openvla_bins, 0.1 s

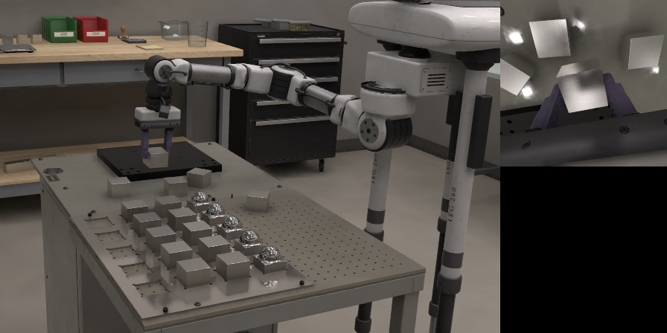R -250 -36 1876, -9 95 30, -86 8 -50, 51. Base. Camera 619, 4 -96 -29

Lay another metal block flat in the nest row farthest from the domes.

121 132 111 128 128 130 96 128 128 128
